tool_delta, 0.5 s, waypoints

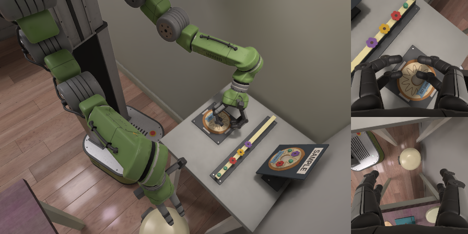R -10 641 149, 11 99 -1, 59 -7 -80, 126, tips 18 -74 147, 18 74 147, -18 74 147, -18 -74 147. L 232 719 430, -15 86 -49, -98 -8 17, 28, tips 18 22 131, 18 -22 131, -18 -22 131, -18 22 131. Base. Camera 775, 4 84 54, 100 -5 0

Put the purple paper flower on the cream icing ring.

R500500500500500499500 L541433507539505447499i500501500m500499501r500500499 B500500500
